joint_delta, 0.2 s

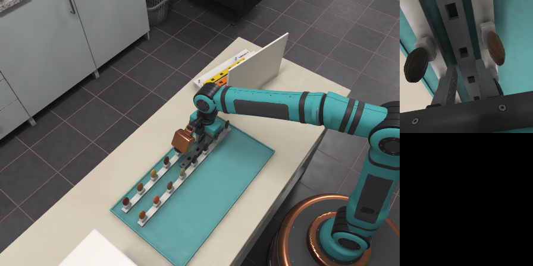R joints -19 6 105 8 68 -81, 657 242 36, -2 13 -99, -99 -13 0, 29. Base. Camera 150 753 1096, 42 -41 -81, -70 -72 0

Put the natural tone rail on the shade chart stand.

R500501506500493499500 B500500500
